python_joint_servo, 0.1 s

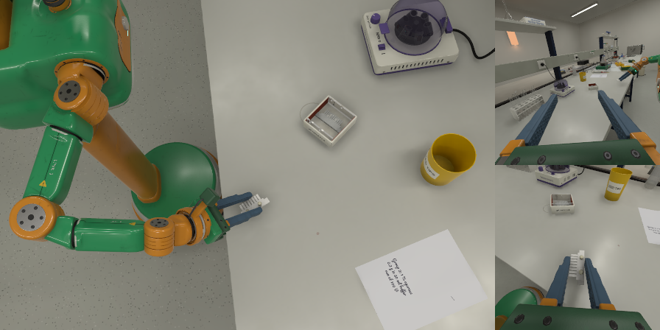R joints 97 117 -110 108 -57 40 -55, 340 -359 47, 69 33 -64, 43 -90 -1, 28. L joints 72 120 -81 81 6 90 -98, 271 347 255, 62 -78 -7, -78 -62 -4, 80. Torso joints 798. Camera 382 -607 914, -4 36 -93, 99 -12 -9
right.servo_j([1.692, 2.047, -1.920, 1.890, -0.999, 0.706, -0.964])
right.gripper.move(0.028)
left.servo_j([1.265, 2.090, -1.421, 1.412, 0.098, 1.568, -1.707])
left.gripper.move(0.080)
torso.move(0.798)

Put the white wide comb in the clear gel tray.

right.servo_j([1.688, 2.052, -1.822, 1.948, -1.089, 0.741, -0.796])
right.gripper.move(0.023)
left.servo_j([1.265, 2.089, -1.425, 1.411, 0.098, 1.569, -1.710])
